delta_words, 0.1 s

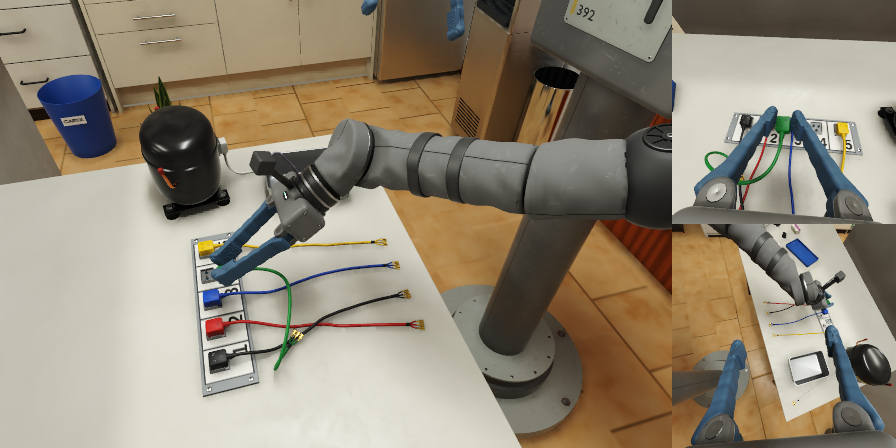R 115 268 694, -17 73 -66, -95 -30 -9, 124. L -158 518 432, -76 58 -29, -26 14 95, 22. Camera 623, 0 71 71, 100 -1 0

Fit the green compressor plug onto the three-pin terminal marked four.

R right 0 tipaway 0 L left 41 down 7 away 48 tipnear 3 tipright 1 close 8
